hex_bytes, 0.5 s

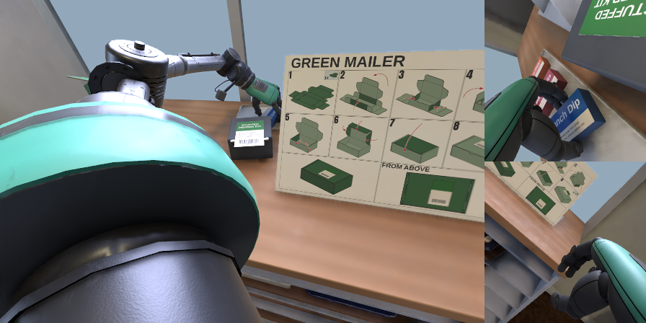R 414 325 -112, 5 94 33, 12 -33 94, 31, tips 15 24 125, 24 70 125, 6 70 125, -10 40 66, -21 39 60. L 48 400 671, 16 94 29, -88 1 47, 53, tips 15 -10 125, 24 -78 126, 6 -78 126, -10 -40 66, -22 -40 59. Base. Head 62 38. Camera 422, -8 66 75, 99 12 0

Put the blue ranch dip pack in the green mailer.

800800800800800800ACC800800800800800800800800800800800800800800800800800800800800800A5F80A73A7E97F584D7F08008617E48008097DC80A8007E6800800800800800
